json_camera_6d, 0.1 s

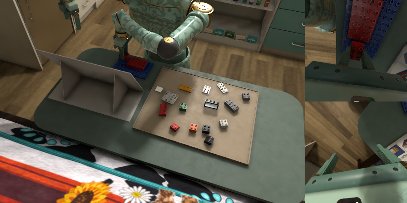R -408 -407 1336, -2 64 77, 64 60 -48, 110. L -150 -248 1378, -2 65 76, -37 71 -60, 30. Base. Camera 957, 2 -64 -77
{"right": {"position": [-0.408, -0.407, 1.336], "rotation": [0.766, -0.482, 0.425, 0.642, 0.597, -0.481], "gripper": 0.110}, "left": {"position": [-0.150, -0.248, 1.378], "rotation": [0.929, 0.292, -0.226, -0.369, 0.706, -0.604], "gripper": 0.030}, "base": [0.000, 0.000, 0.000]}

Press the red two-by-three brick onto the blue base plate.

{"right": {"position": [-0.408, -0.407, 1.336], "rotation": [0.766, -0.482, 0.425, 0.642, 0.597, -0.481], "gripper": 0.110}, "left": {"position": [-0.152, -0.243, 1.386], "rotation": [0.929, 0.299, -0.219, -0.370, 0.711, -0.598], "gripper": 0.000}, "base": [0.000, 0.000, 0.000]}
